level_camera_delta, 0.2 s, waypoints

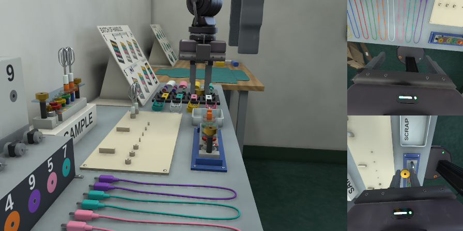R 70 160 765, -1 100 -1, 100 1 1, 24. L 85 19 393, 0 100 0, 9 0 100, 110. Base. Camera 1082, 1 29 96, 100 -2 0

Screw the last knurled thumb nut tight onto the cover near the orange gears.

R516490499501465500496 L500500500 B500500500
